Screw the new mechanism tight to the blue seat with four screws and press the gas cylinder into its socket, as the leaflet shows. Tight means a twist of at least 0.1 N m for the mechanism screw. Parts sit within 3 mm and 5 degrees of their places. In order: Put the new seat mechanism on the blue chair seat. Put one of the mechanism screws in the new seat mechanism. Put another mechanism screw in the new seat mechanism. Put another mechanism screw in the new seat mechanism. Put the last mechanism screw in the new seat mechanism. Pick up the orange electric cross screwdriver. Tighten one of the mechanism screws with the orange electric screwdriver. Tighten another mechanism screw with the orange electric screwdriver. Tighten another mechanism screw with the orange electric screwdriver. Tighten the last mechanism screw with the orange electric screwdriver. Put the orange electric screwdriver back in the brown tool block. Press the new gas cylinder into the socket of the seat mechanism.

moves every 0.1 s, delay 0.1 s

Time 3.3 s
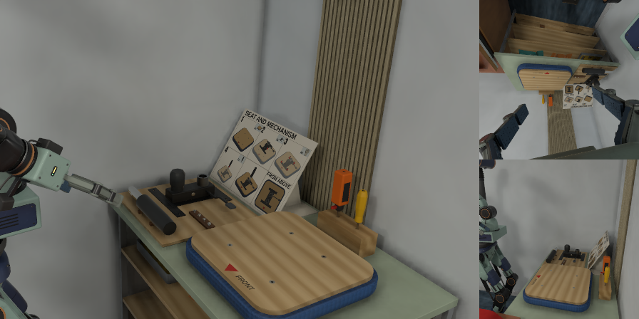C522 R435623494550562560418511556138e334530482

hold
B505498500
B517494500
B531488500
B542484500
B547482500
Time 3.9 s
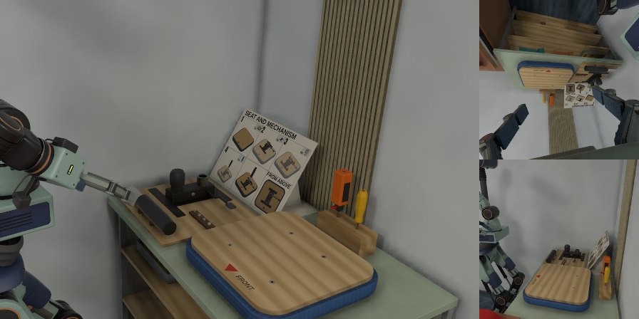C522 R444623498550562560418511557138e341530484

B544483500
B534487500
B520493500
hold
hold
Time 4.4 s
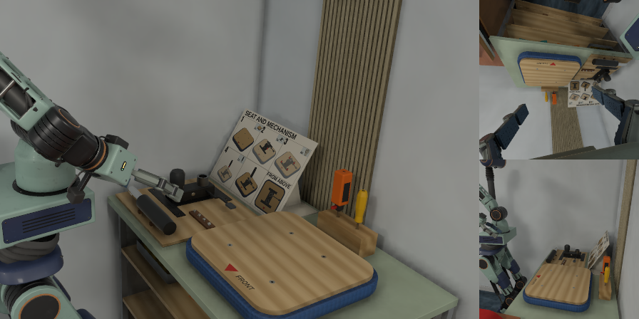C522 R463623504550562560418511556138e362530492

hold
hold
hold
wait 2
R500504500e500504500
R500512500e500512500
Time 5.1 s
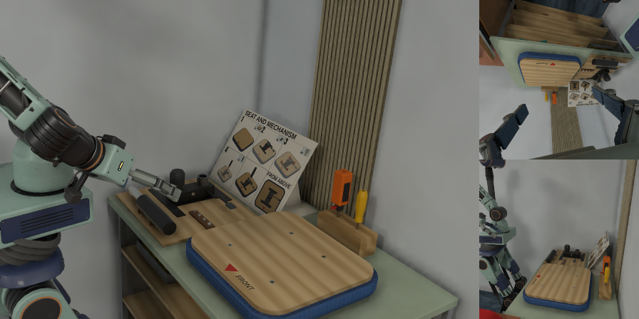C522 R462623504550562560418511556138e361530492

R500520500e500519499
R500524500e500522497
R500524500e500522497
R500522500e500521499
R500516500e500518504
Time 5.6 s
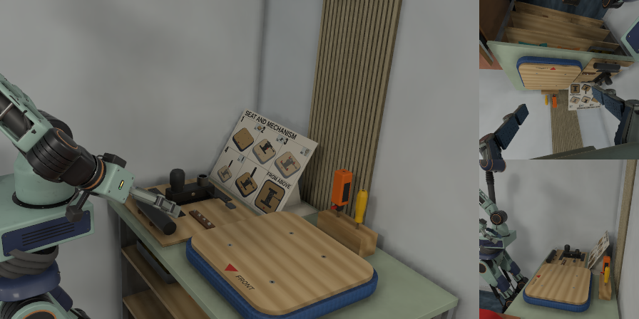C522 R462634504550562560418511556138e361540490

R500508500e500511506
hold
hold
hold
hold
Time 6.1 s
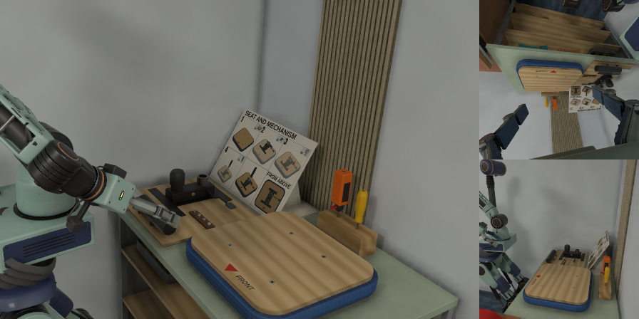C522 R462638504550562560418511557138e361545492

R501501509498497500500
R503501519496493500500
R504501530494488499500
R505502537492485499500
R505502540491484499500
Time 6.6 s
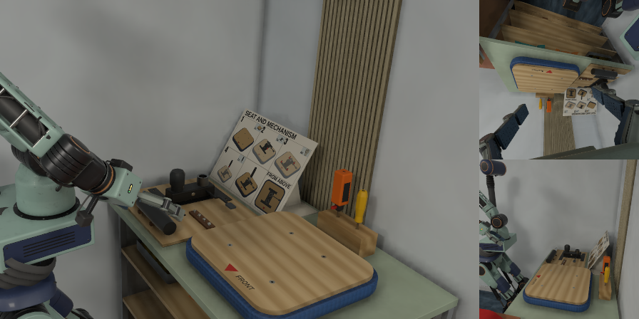C522 R463638512544565561413515547138e364543493

R505502541491484499500
R504502540492484498500
R504502539492484498500e519493503
R504502539492484499500e521492504
R504503538492484499500
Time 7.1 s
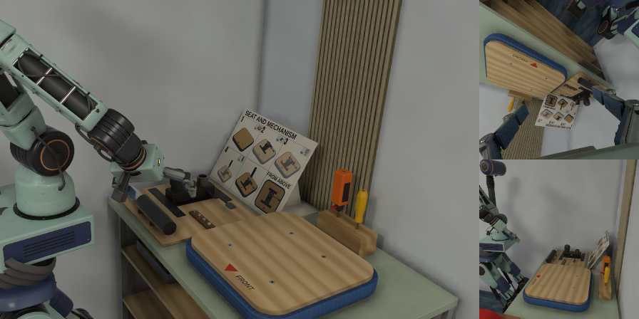C522 R466639534527575560404523515138e375537497

R503503538491483498500
R503502536491484498500
R503502536492484498500
R503503535492484498500
R502503534492484499500
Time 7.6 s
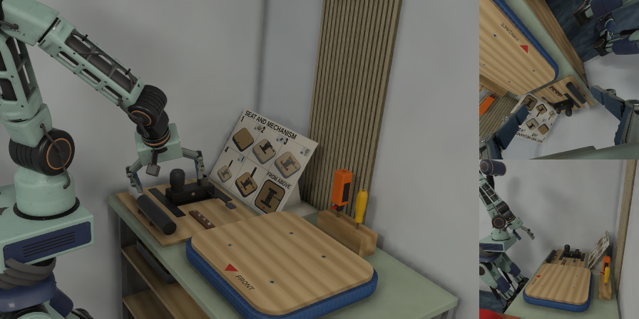C522 R467641554511585552405525480138e389531505

R502503534492484499500
R502503533492483498500e522493531
R501503531492483498500e519494535
R501503531492484498500
R502503532492484498500
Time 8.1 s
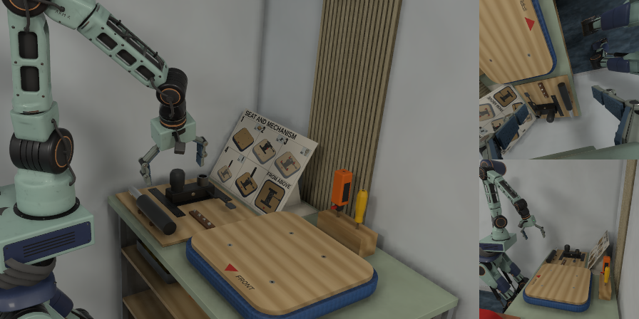C522 R468642572499593538417520448138e402526523

R501504535493484497500
R501506540494484496500
R500507545496484494500
R499508549497484492500
R498509548498484491500
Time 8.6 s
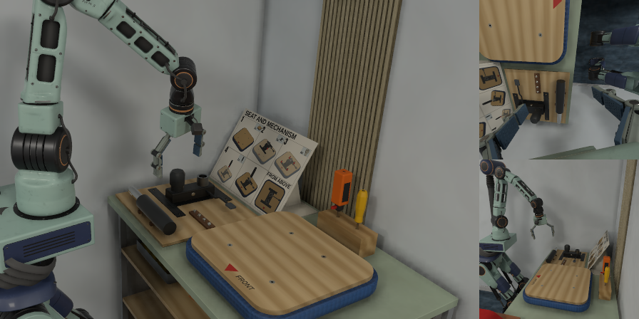C522 R469645593496597524439516423138e405527551

R497509547498483491500
R497509543498483491500e492509529
R496510541498484491500
R494511538498484491500
R493511536498483491500
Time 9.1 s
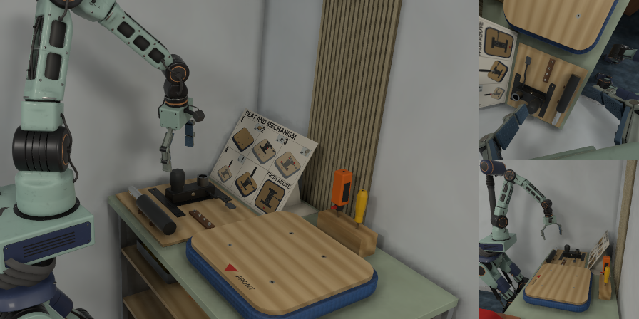C522 R467650618506598518469519407138e401532568

R493511533498484491500
R492511532498484491500
R491511531498484491500
R491512530498483492500
R491512530498483492500
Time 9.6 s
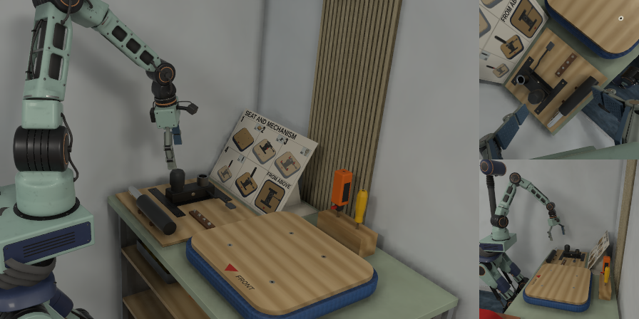C522 R463655636517597517502517401138e396537580

R492512529497484491500
R492511528497484491500
R493511526498483491500
R495511523498484492500
R496512522498485492500
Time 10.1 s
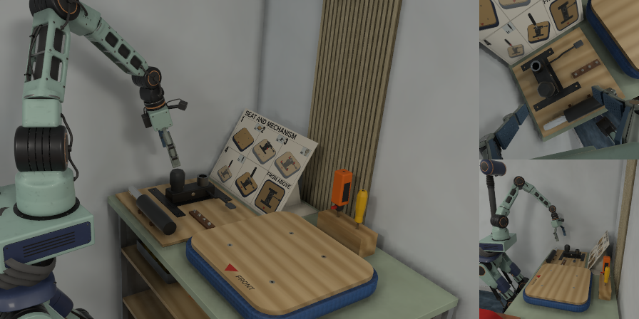C522 R459662652527594518536508407138e391543589

R496516523498487493500
R497518523499491496500
R500518518500496498500
R503516512
R501510506
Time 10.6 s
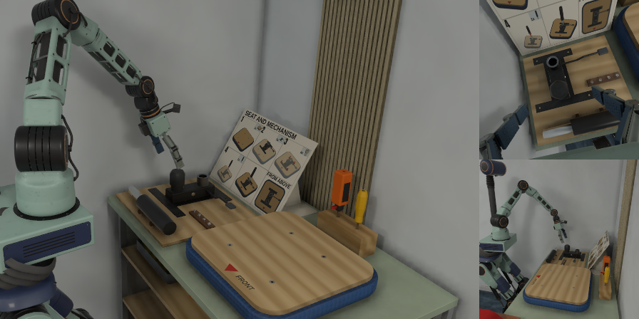C522 R457670664533592521554500416138e389551598

hold
hold
hold
R507507501500500500460
R514516503501500500460
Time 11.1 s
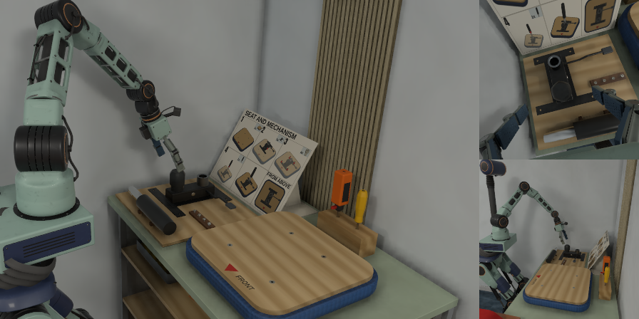C522 R457673666533592522554500416138e390553600

R518528506501500500460
R518535508500500499467
R516537508
R512534507
R509526505
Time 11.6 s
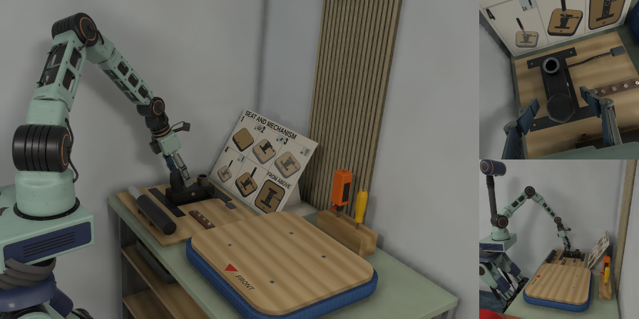C522 R466688670534591521554500416096e398564609

R507519504501499500500
R505514504
R505512503
R502508501
hold
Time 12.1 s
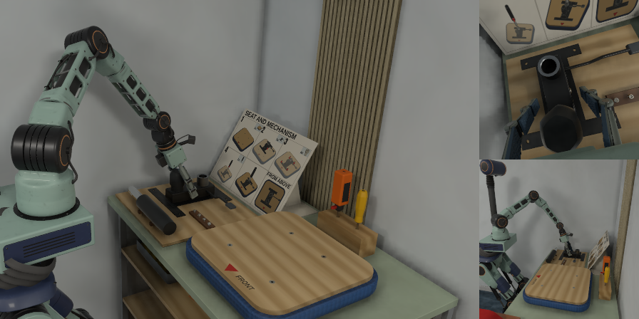C522 R470698672534591522554500416096e404572614

hold
R500499500500500500460
R500500500500500500460
R500500501500500500460
R500500500500500500460
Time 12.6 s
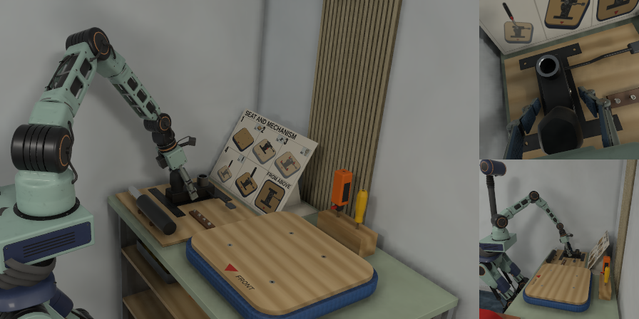C522 R470699672534591522554500416085e404572614

R500500500500500500460
R500500500500500500460
R500500499500500500490
R500500499500500500490
R500500499500500500490
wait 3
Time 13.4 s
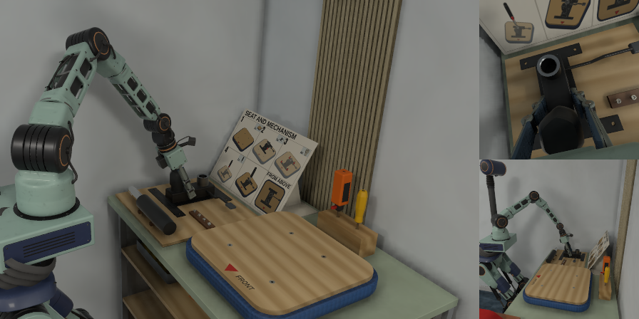C522 R470699672534591523555500416055e404572614

hold
R500488500
R501476499
R505459495
R508447485
R514452472
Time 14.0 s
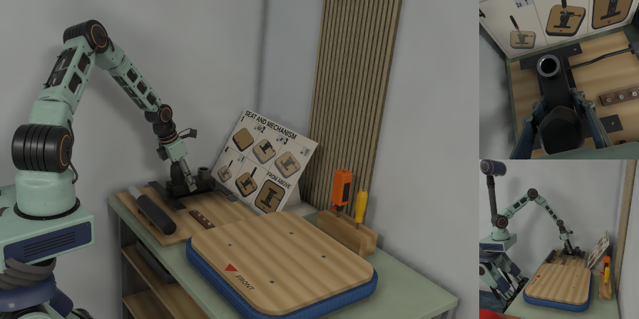C522 R471689670534592522555500416055e403566611

R519465462
R523477455
R524483453
R524489451
R523493450
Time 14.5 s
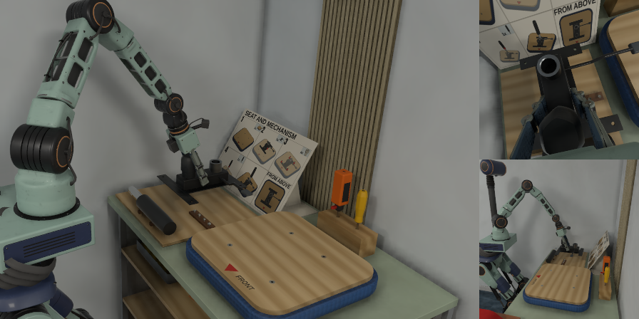C522 R482675647534591523555501416055e411549595

R523495451
R523496450
R524496450
R523495450
R523495450
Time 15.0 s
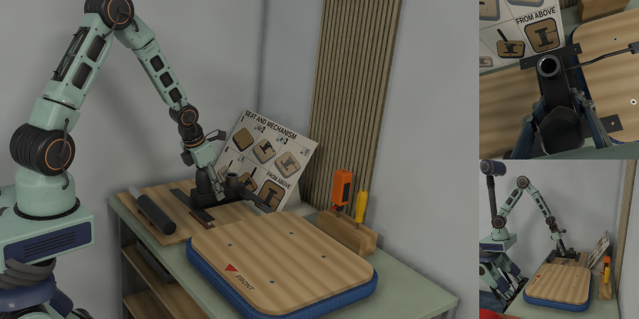C522 R496675620534591522555500416055e427542578

R523496449
R523496450
R523496450
R523496451
R523496450
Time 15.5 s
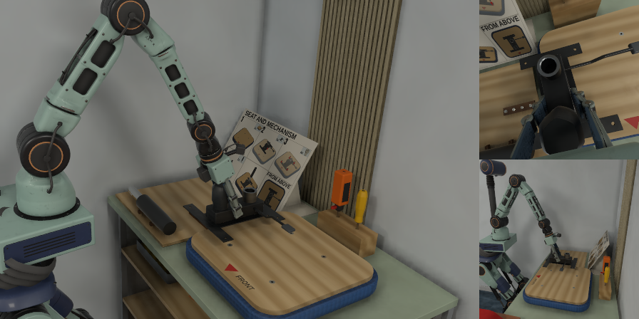C522 R509675593535591522555499416055e440540557

R523496450
R523495449
R522496452
R520497456
R515497467
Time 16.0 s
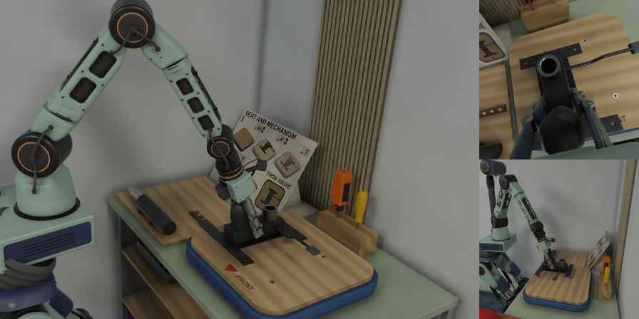C522 R522675566534592521555498416055e448542536

R509497478
R504496489
hold
hold
hold
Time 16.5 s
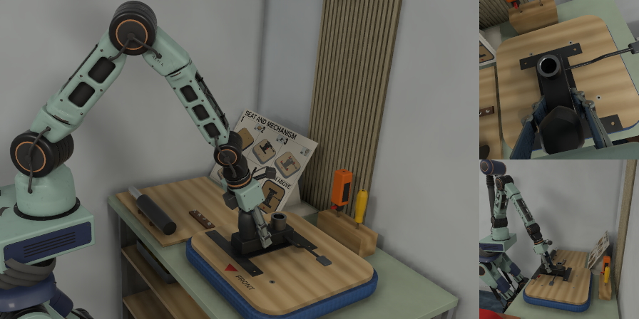C522 R526675558535592520555498416055e450544528

R499496500501500499500
R500497500
R506501503
R514505507
R520509510
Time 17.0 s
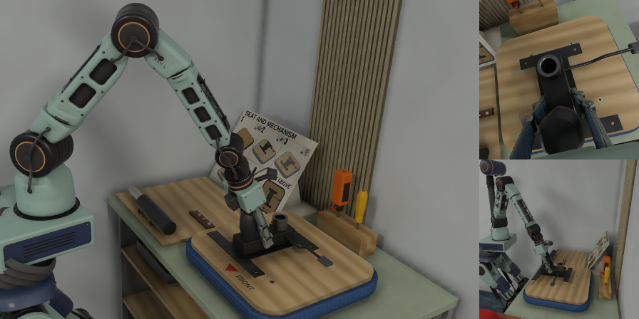C522 R528677559535591521555498416055e452545528

R521511510
R516508508
R509504505
R506502503
R505502502500499499500
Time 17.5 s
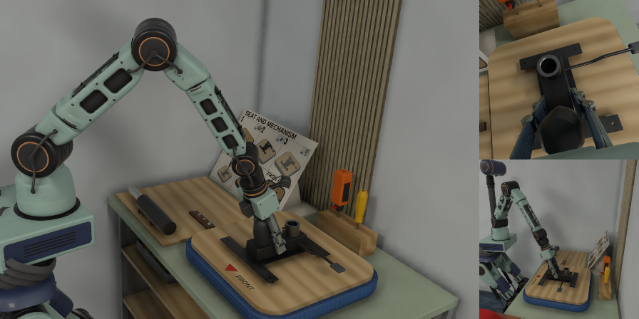C522 R537683563535591521555499416055e460552532

R502504501
R500504500
hold
hold
hold
hold
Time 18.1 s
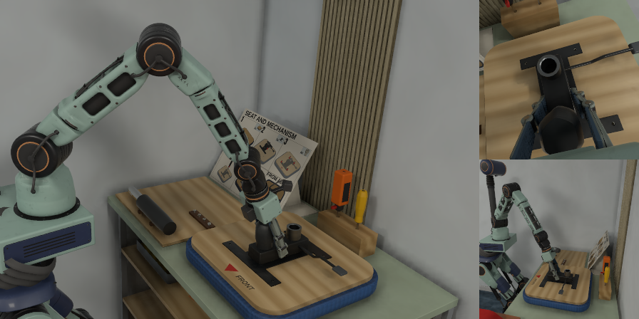C522 R538686564535591521555498417055e463555533

R499501500500500500536
hold
hold
hold
hold
hold
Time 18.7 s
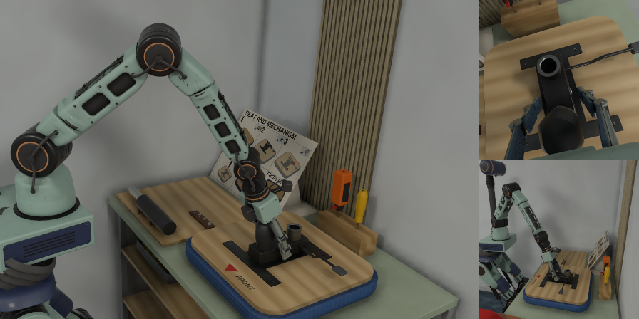C522 R538686564535591521555498417091e463555533

R498495499
R495486497
R491474494
R487464492e473474499
R485458490
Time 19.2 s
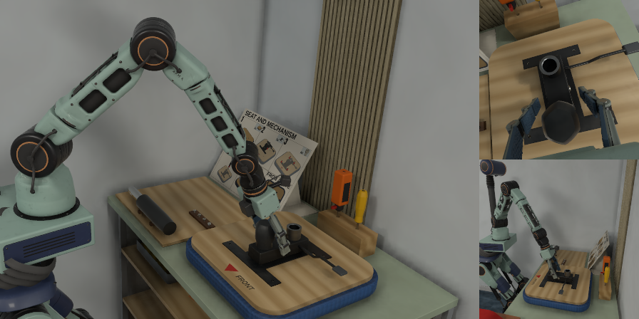C522 R536681562535591521555498417092e459550532

R484457490
R483461495
R483471504
R481481516499500502460
R477491529498500504460
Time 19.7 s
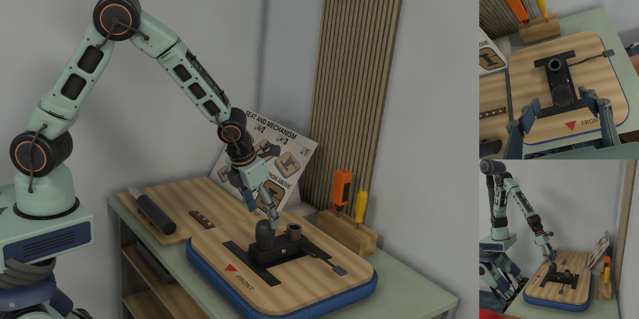C522 R527660559535591521555498417092e441537532

R476499538497500505460
R476505542497500505460
R478510542497501504460
R477514544497501504464
R477517544498500504500
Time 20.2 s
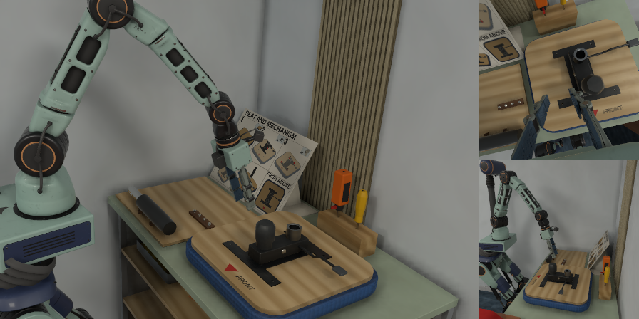C522 R514660579529594517555498416042e435535545

R478519542498500504500
R479521540497500504500
R479522540498500504500
R480524540498500504500
R480526538498500504500
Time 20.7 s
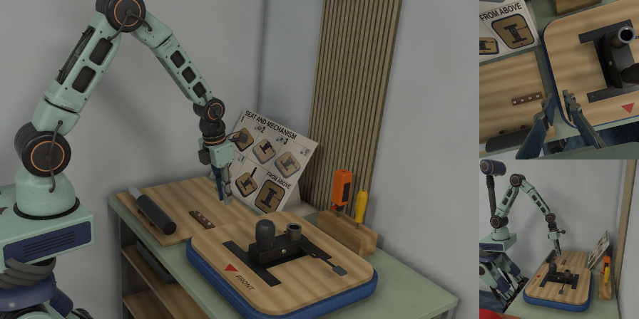C522 R502670603521597512554499416020e438540562

R481528536498500504500
R484530530498500503500
R489528521
R494522511
R498514504
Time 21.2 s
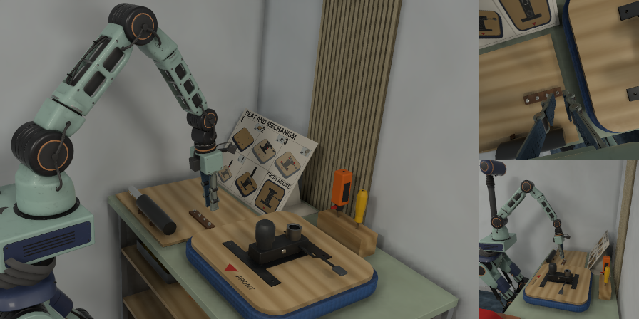C522 R493686620515598508554499416020e441550579

hold
hold
hold
R500500500
R500501500
